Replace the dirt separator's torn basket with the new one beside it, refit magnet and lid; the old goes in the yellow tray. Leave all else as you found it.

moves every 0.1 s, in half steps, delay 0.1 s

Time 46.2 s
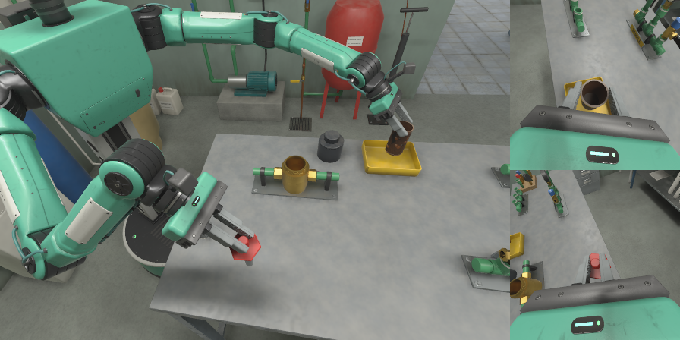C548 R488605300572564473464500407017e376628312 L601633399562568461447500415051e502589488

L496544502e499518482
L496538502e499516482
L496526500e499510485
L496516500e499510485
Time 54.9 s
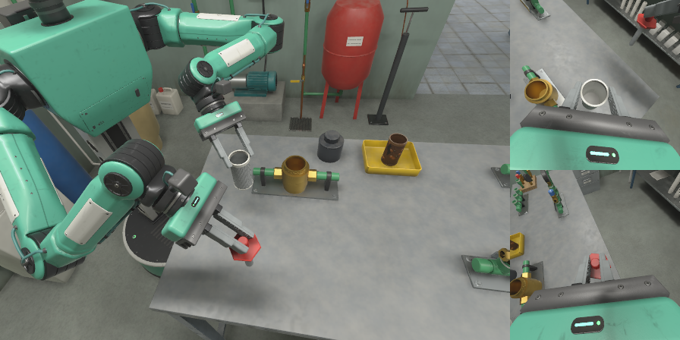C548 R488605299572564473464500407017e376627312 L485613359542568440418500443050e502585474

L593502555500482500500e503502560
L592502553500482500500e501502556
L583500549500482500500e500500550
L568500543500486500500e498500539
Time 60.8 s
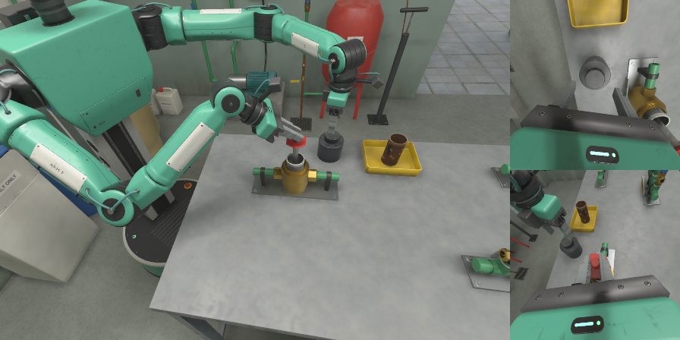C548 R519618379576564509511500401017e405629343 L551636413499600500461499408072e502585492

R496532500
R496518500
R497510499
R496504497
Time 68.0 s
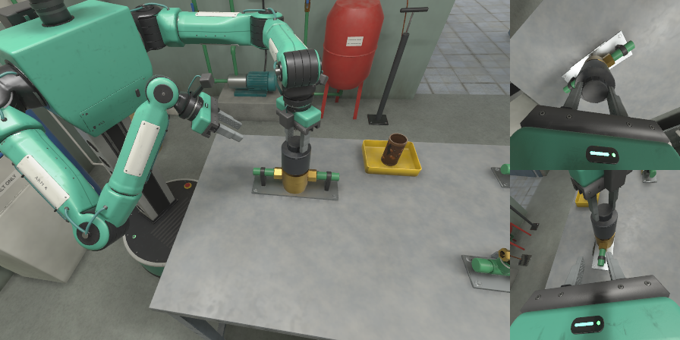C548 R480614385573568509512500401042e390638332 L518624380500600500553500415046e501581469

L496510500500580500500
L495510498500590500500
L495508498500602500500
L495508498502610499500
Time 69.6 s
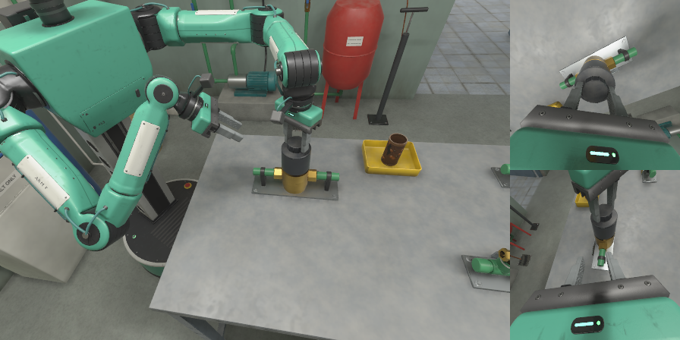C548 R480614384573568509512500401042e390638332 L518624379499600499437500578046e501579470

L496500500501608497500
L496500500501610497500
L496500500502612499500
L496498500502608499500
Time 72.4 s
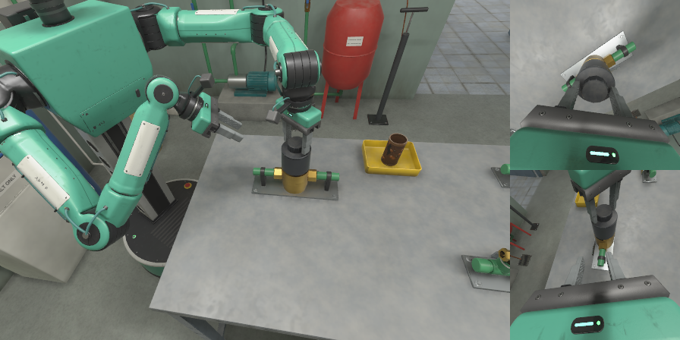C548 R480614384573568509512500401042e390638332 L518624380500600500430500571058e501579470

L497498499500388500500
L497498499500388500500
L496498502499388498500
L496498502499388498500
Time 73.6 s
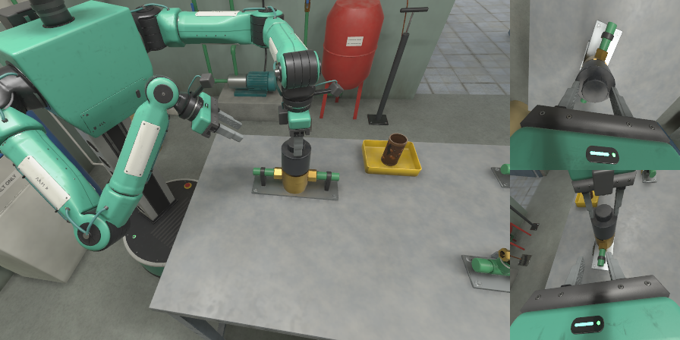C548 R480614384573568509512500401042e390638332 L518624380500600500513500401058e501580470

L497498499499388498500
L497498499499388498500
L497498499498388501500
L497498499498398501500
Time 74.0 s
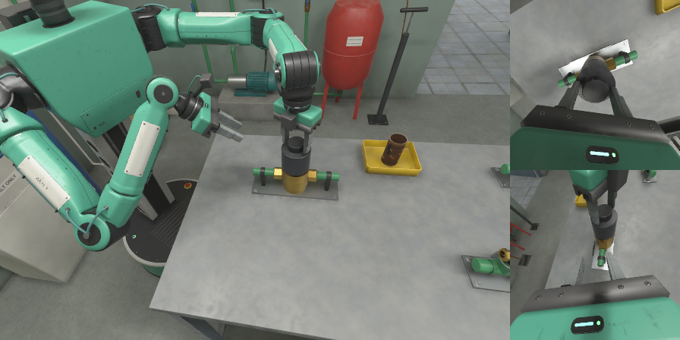C548 R480614384573568509512500401042e390638332 L518624380500600500582500443058e501581470

L496498502500434500500
hold
hold
L497498499500500500477
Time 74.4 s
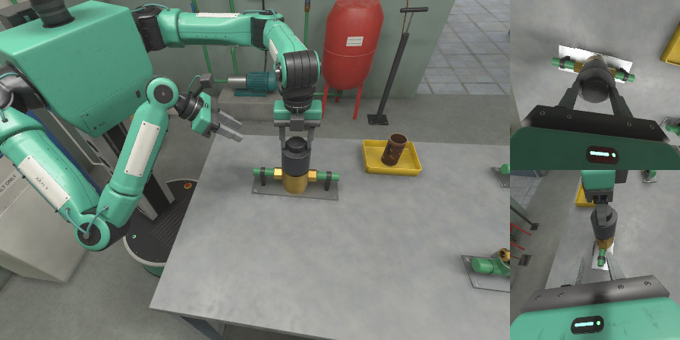C548 R480614384573568509512500401042e390638332 L518624380500600500599500489058e501582470

hold
hold
hold
L496498500500508500500
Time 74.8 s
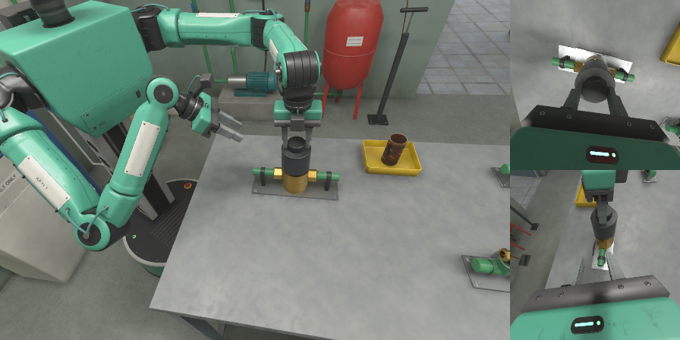C548 R480614384573568509512500401042e390638332 L518624380500600500599500489047e501582470

L496498500500546500500
L496498500500588500500
L496498500502608499500
L496498500502612499500
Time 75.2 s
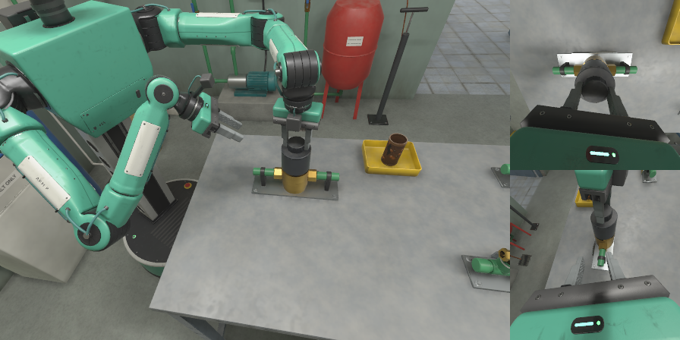C548 R480614384573568509512500401042e390638332 L518624380500600500590500457047e501582470

L496498500502612499500
L496498500502612499500
L496498502502612499500
L496498502502612499500
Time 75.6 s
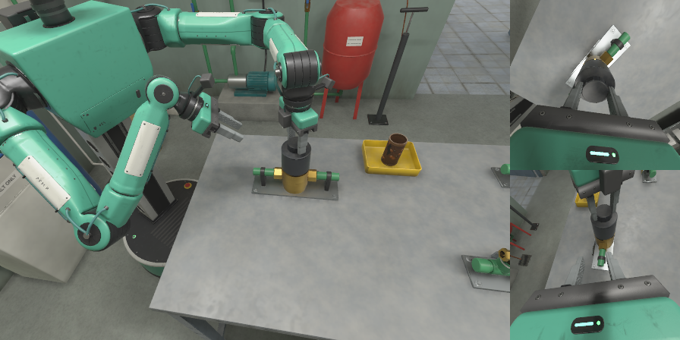C548 R480614384573568509512500401042e390638332 L518624380500600499529499404047e501581470

L496498502502612499500
L496498500502614499500
L496498500502610499500
L496498502502612499500
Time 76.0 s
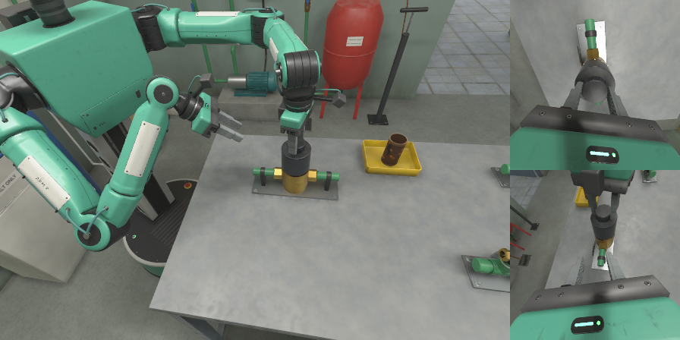C548 R480614384573568509512500401042e390638332 L518624379500600499449499414047e501581470

L496498502502612499500
L496498502502612499500
L496498502502612499500
L496498502502610499500
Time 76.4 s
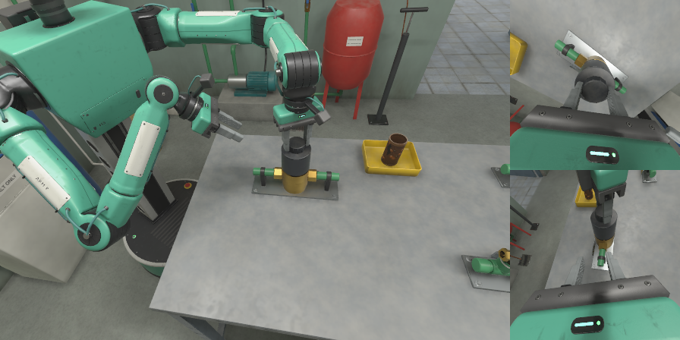C548 R480614384573568509512500401042e390638332 L518624379499600499402499480047e501580470

L496498502502612499500
L496498502501612497500
L496498502501612497500
L496498502501612497500
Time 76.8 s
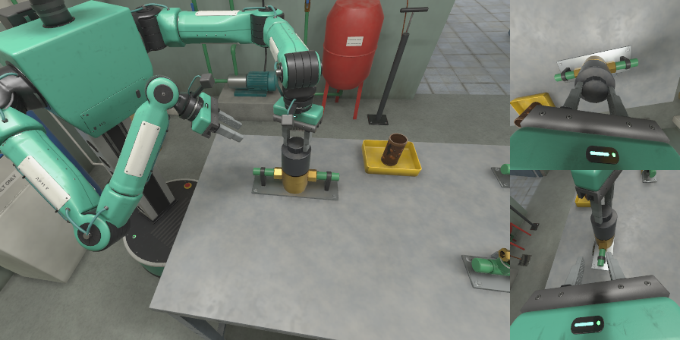C548 R480614384573568509512500401042e390638332 L518625379499600499419500559047e501580470

L496498502501612497500
L496498502501610497500
L496498502502612499500
L496498502500612500500
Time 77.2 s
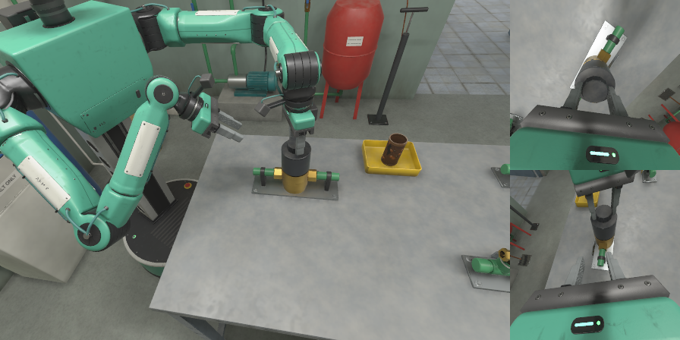C548 R480614384573568509512500401042e390638332 L518625380500600500489500599047e501579470

L496498502500612500500
L496498502502612499500
L496498502502612499500
L496498502502604499500
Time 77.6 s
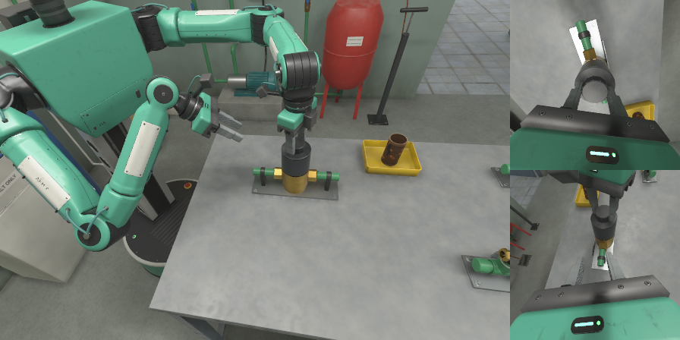C548 R480614384573568509512500401042e390638332 L518625380500600500566500575047e501579470

L496498502502564499500
L496498502502524499500
hold
hold
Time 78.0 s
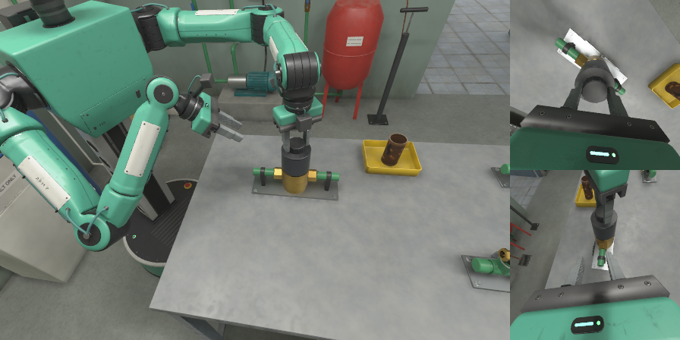C548 R480614384573568509512500401042e390638332 L518625380500600499594500534047e501579471

L496498502502500499512
hold
hold
hold
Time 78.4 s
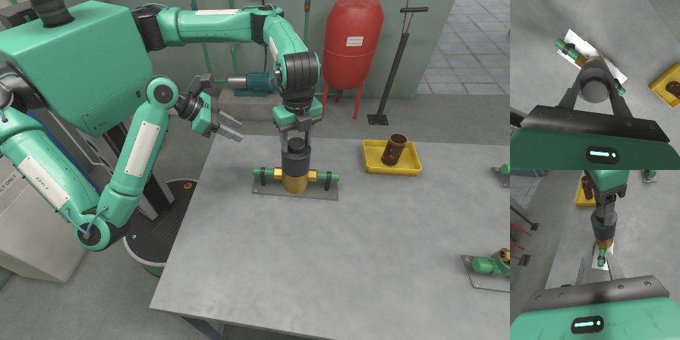C548 R480614384573568509512500401042e390638332 L518625380500600500594500533059e501579470

L499498498500492500500
L497498499500454500500e499496494
L496498502499412498500
L496496502499392498500
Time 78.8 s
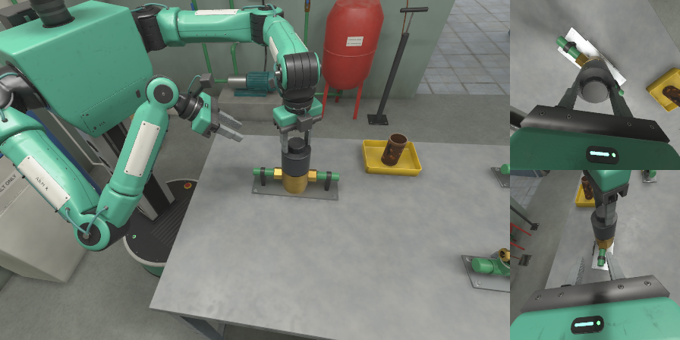C548 R480614384573568509512500401042e390638332 L518625380500600500589500546059e501578470

L498498501500388500500
L498498501500388500500
L497498499499390498500
L497498499499388498500
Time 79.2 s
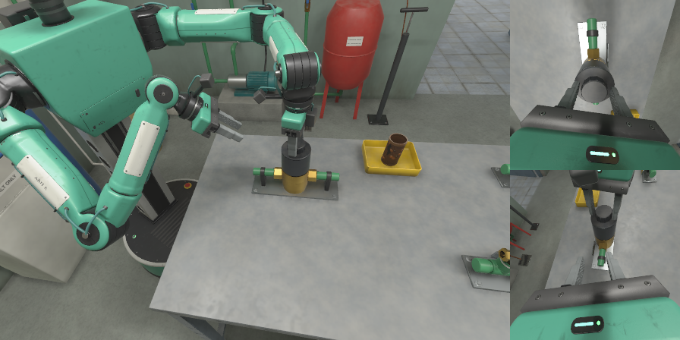C548 R480614384573568509512500401042e390637332 L518625380500600500527500596059e501579470

L496498502497388499500
L496498502497388499500
L498498501500388500500
L497498499500390500500
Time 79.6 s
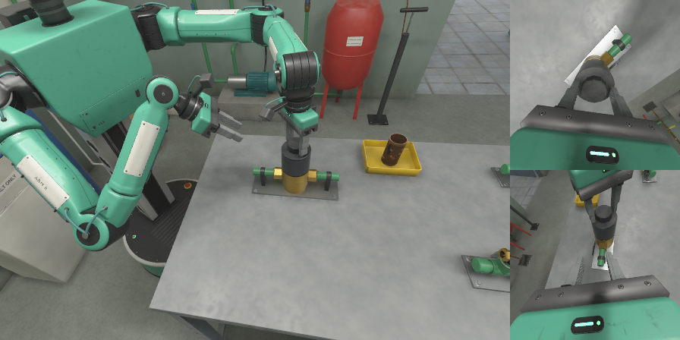C548 R480614384573568509512500401042e390637332 L518625380500600500447500585059e501579471

L497498499499388498500
L496496500499390498500
L496496502500390500500e499498498
L498498501500388500500
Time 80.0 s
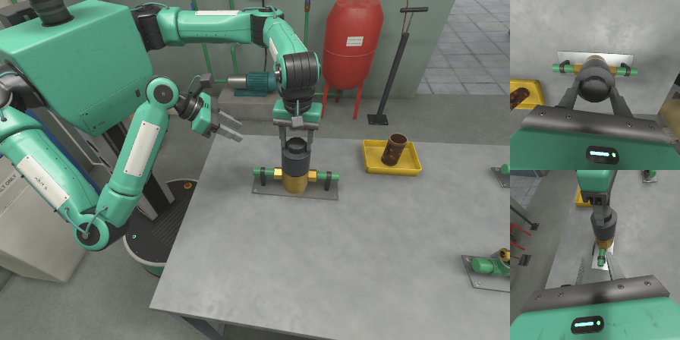C548 R480614384573568509512500401042e390637332 L518625380500600500402500518059e501580470

L498498501499388498500
L496498500499390498500
L496498500499388498500
L497498499500388500500
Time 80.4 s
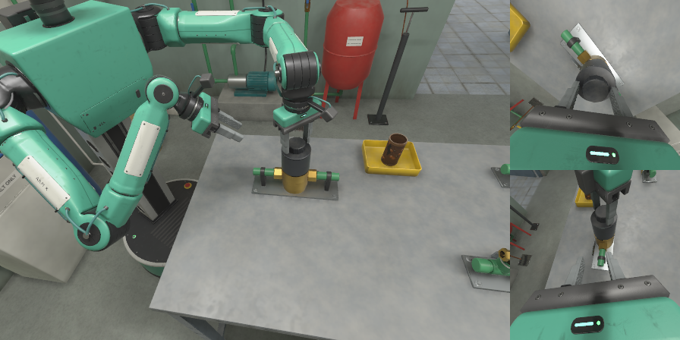C548 R480614384573568509512500401042e390638332 L518625380500600500420500440059e501580470

L497498499500390500500
L498498501499388498500
L498498501499388498500
L498498501499388498500
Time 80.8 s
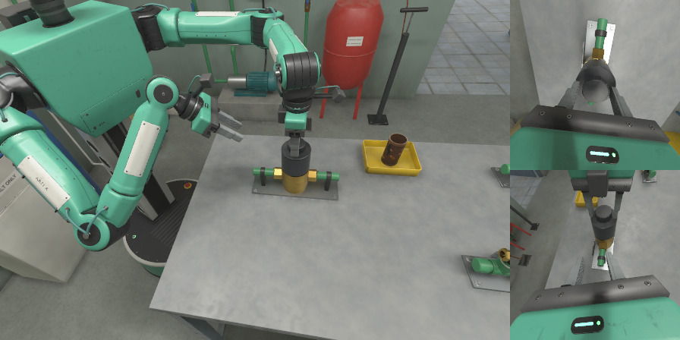C548 R480614384573568509512500401042e390638332 L518625380500600500491500400059e501581470

L497498499500390500500
L496498500498390501500
L496498500499388498500
L498498501499388498500
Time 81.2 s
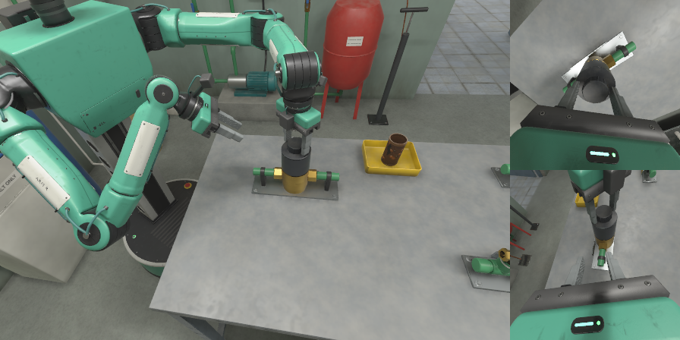C548 R480614384573568509512500401042e390638332 L518625380500600500567500426059e501582470

L497498499500396500500
L497498499500434500500
hold
hold
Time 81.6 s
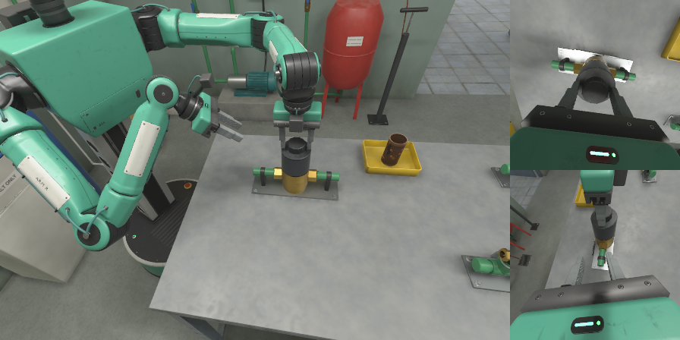C548 R480614384573568509512500401042e390638332 L518625380500600500599500487059e501583470

L496496502500500500477
hold
hold
hold
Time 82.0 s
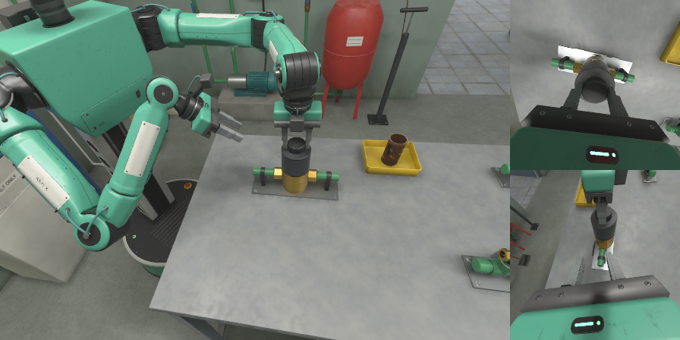C548 R480614384573568509512500401042e390638332 L518625380500600500599500489047e501583470

L496498500500508500500
L496498500500546500500
L496498500500588500500
L496498500501608502500
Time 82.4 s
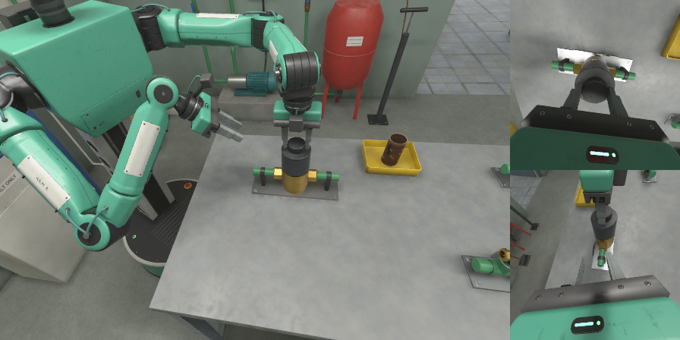C548 R480614384573568509512500401042e390638332 L518625380500600500597500475047e501583470

L496498500501614502500
L494498501503614501500
L494498501503614501500
L495498503503614501500
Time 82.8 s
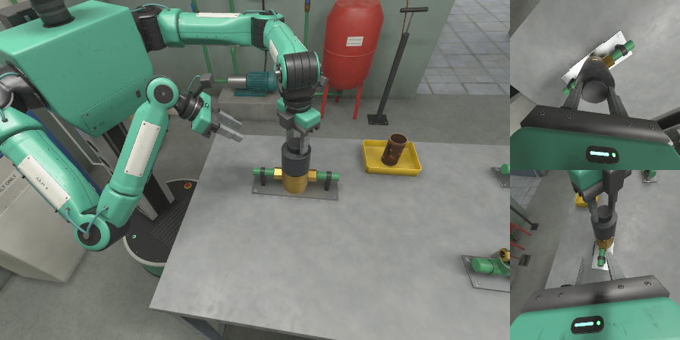C548 R480614384573568509512500401042e390638332 L518625380500600499548499412047e501582470

L495498503503614501500
L495498503503614501500
L495498503503612501500e499488494
L495498503504612498500
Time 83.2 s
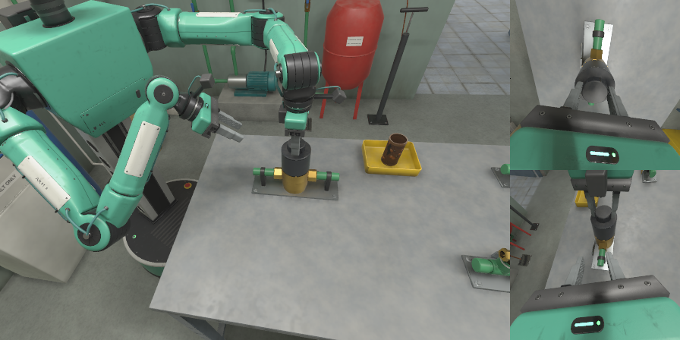C548 R480614384573568509512500401042e390638332 L518625379500600499467499406047e501582471

L495498503504612498500
L496498505504614498500
L496498505504614498500
L496498505504612498500
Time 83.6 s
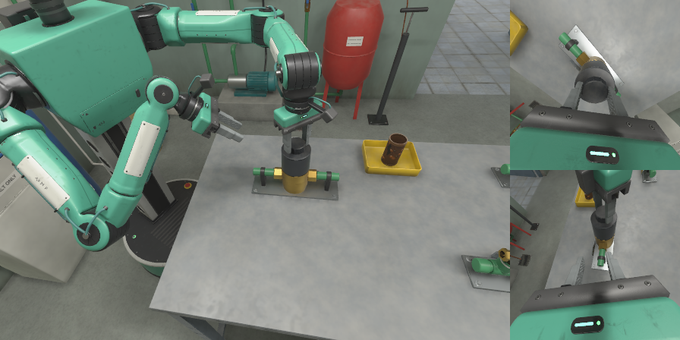C548 R480614384573568509512500401042e390637332 L518625379499600499408499461047e501580471

L496498505504612498500
L496498505503614496500
L496498505501612497500
L497498504501612497500
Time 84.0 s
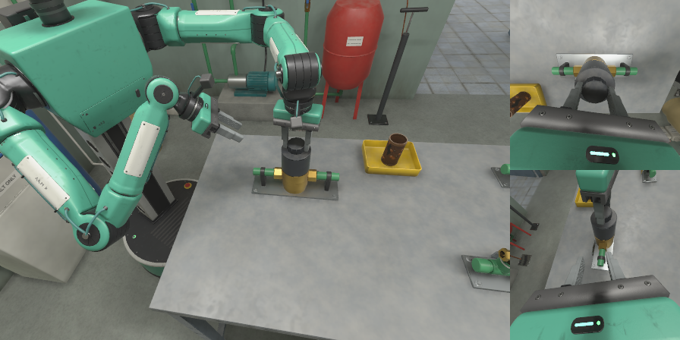C548 R480614384573568509512500401042e390637332 L518625379499600499409499542047e501579470

L497498504501614497500
L497498504501612497500
L497498504501614497500
L497498504502614499500
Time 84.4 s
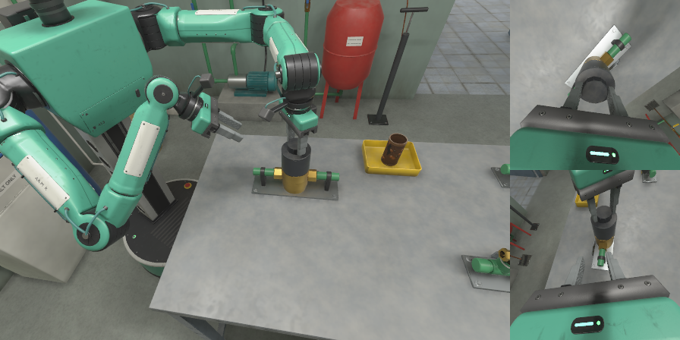C548 R480614384573568509512500401042e390637332 L518625379499600500469500595047e501579470

L499498503500612500500
L499498503500614500500
L499498503500614500500
L499498503502612499500
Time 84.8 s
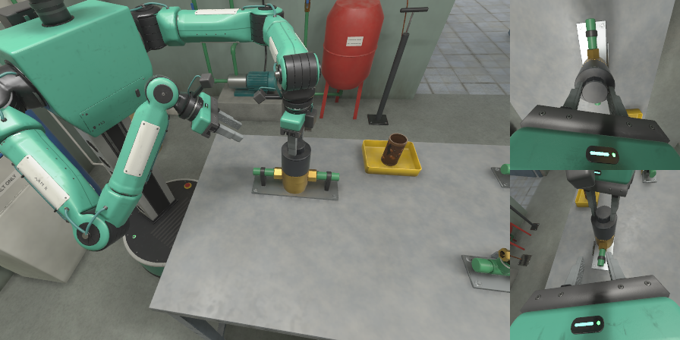C548 R480614384573568509512500401042e390637332 L518625380500600500550500587047e501579471

L498498501502602499500
L498498501502564499500
L496498502502524499500
hold
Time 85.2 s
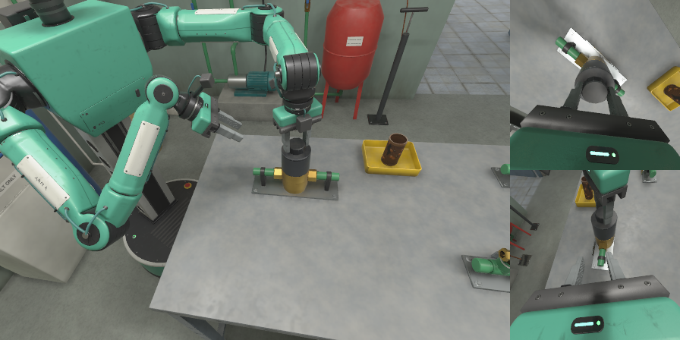C548 R480614385573568509512500401042e390637332 L518626380500600500594500535047e501578471

hold
L496498502502500499512
hold
hold
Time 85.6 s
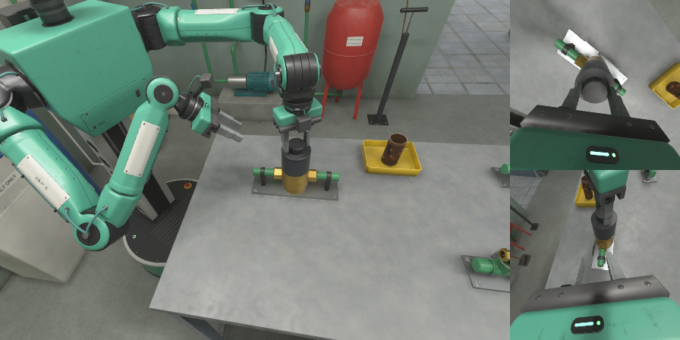C548 R480614384573568509512500401042e390637332 L518626380500600500594500533059e502578471

hold
L497498499500478500500
L497498499500436500500
L498498501499406498500
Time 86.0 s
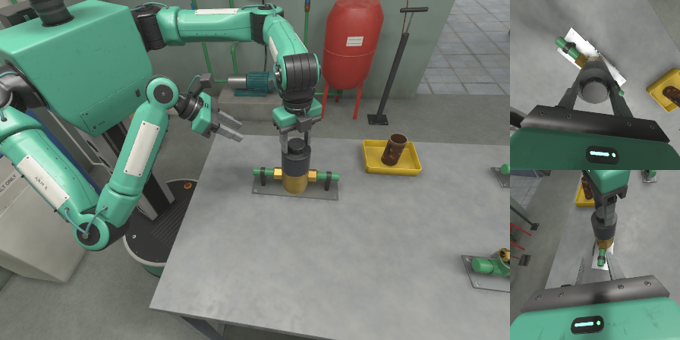C548 R480614384573568509512500401042e390637332 L518626380500600500590500545059e501578471

L498498501499396498500
L498498501497396499500
L497498499498394501500
L496498500500396500500
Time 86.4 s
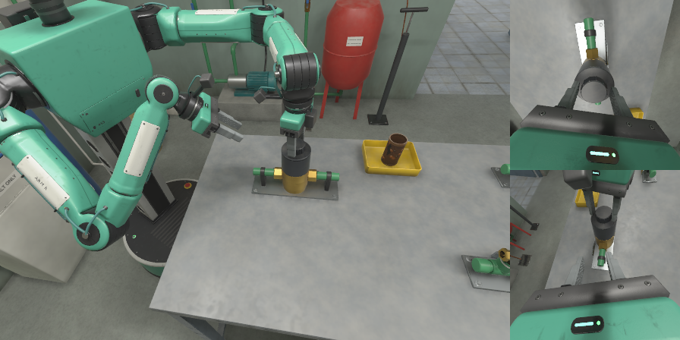C548 R480614384573568509512500401042e390637332 L518626380500600500533500594059e501579471

L496498500500396500500
L496498500499396498500
L498498501499394498500e499498498
L498496501500394500500
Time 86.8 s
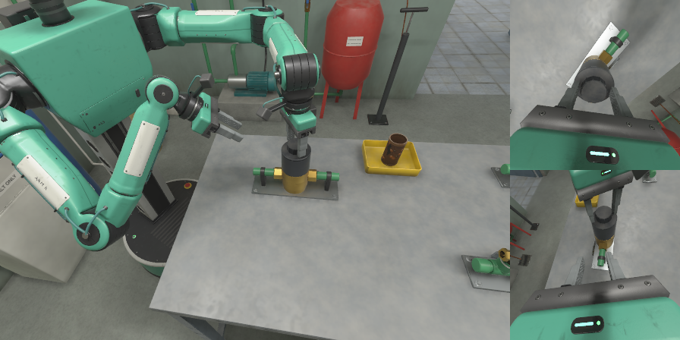C548 R480614384573568509512500401042e390637332 L518626380500600500457500590059e501580471

L498496501498396501500
L497500499499396498500
L497498499499396498500
L496496500500418500500
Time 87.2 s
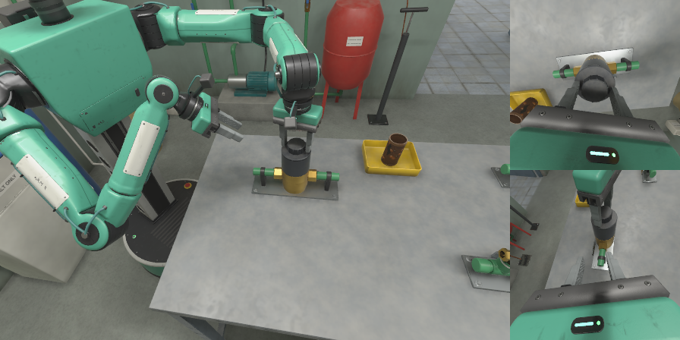C548 R480614385573568509512500401042e389637332 L518626380500600500406500534059e501580471

L496496502500460500500
hold
hold
L497498499500502500477
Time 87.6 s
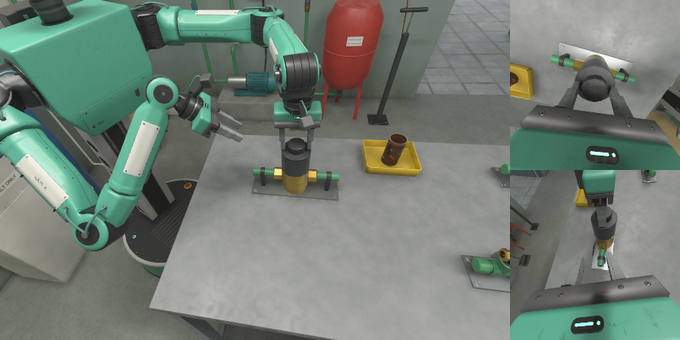C548 R480614384573568509512500401042e389637332 L518625380500600500400500507059e501580471

hold
L496498500500500500500
hold
L496498500500522500500
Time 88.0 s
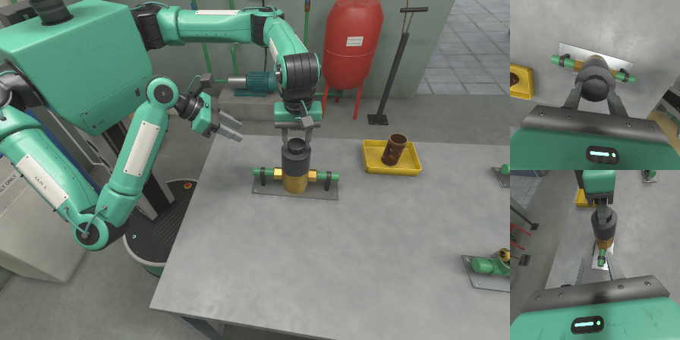C548 R480614384573568509512500401042e389637332 L518625380500600500400500507046e501580471

L496498500500560500500
L496498500500586500500
L496498500500594500500
L496498500500596500500
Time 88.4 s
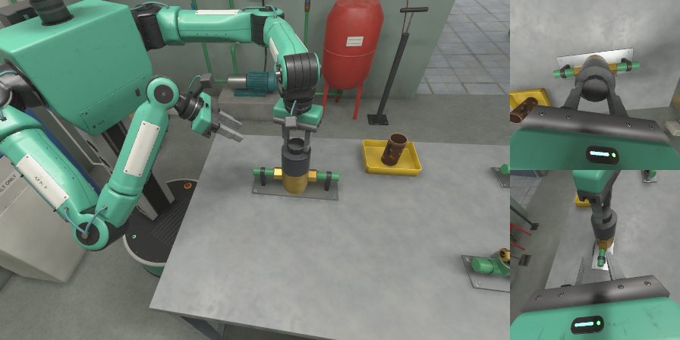C548 R480614384573568509512500401042e389637332 L518626380500600500414500550046e501580471

L494498501500598500500
L494498501502598499500
L494498501503596501500
L492498502503596501500
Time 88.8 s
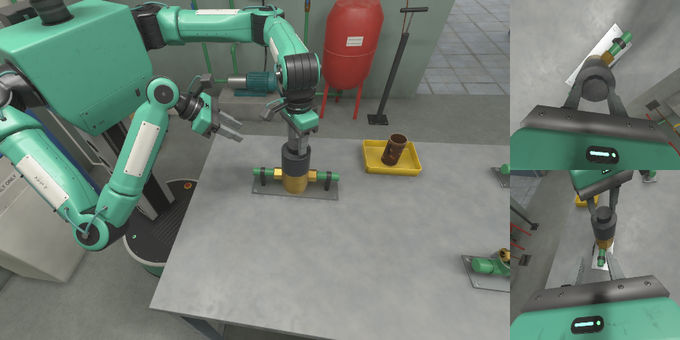C548 R480615384573568509512500401042e389637332 L518626380500600499467501594046e502579471

L492498502503598501500
L493498504503592501500
L493498504503582501500
L493498504503574501500
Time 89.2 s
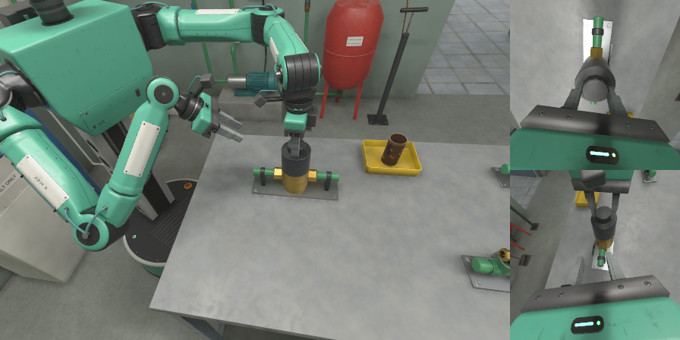C548 R480615384573568509512500401042e389637332 L518626379500600499534501594046e502579471

L492498506503574501500
L496498505502560499500
L497498504502534499500
hold
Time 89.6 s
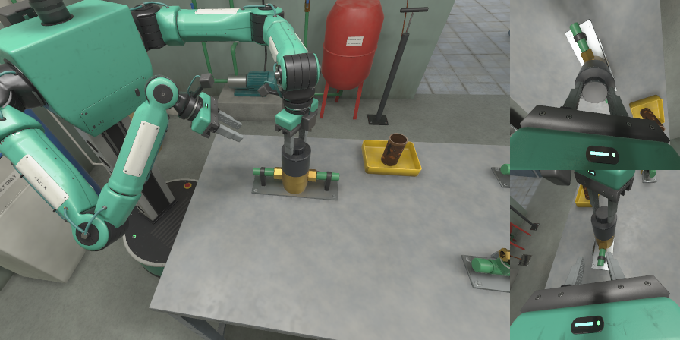C548 R480614384573568509512500401042e389637332 L518626380500600499570501571047e501579471

hold
L498498501502524499500
L498498501502548499500
L498498501502560499500
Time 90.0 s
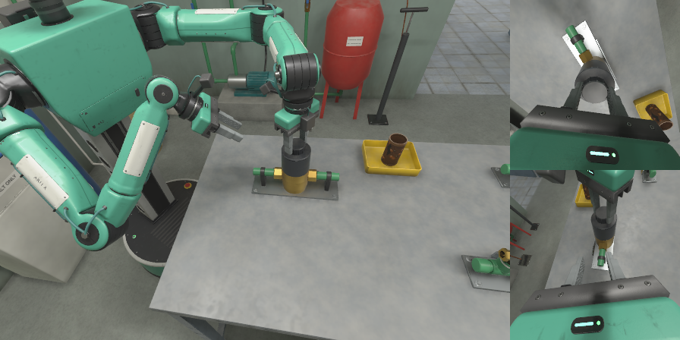C548 R480614384573568509512500401042e389637332 L518626380500600499578500563047e501579471

L497498504502560499500
L497498504502540499500
L498498501502518499500
hold
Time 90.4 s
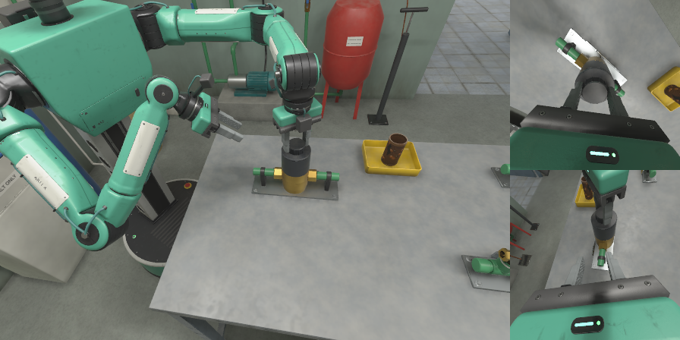C548 R480614384573568509512500401042e389637332 L518626380500600500593501536047e502579471

hold
L498498501499504498512
hold
hold
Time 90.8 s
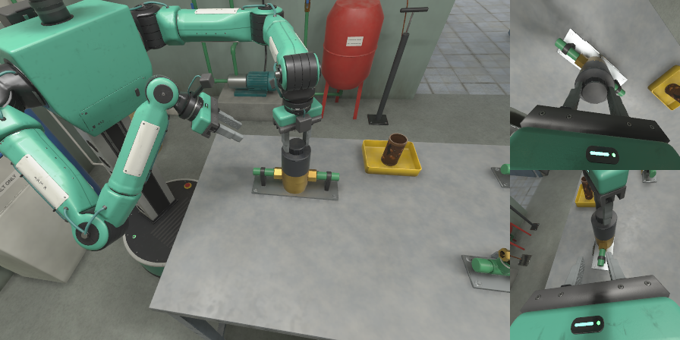C548 R480614384573568509512500401042e389637332 L518626380500600499594500535058e501579471

hold
L497498499500476500500
L497498499500434500500
L496498500500404500500
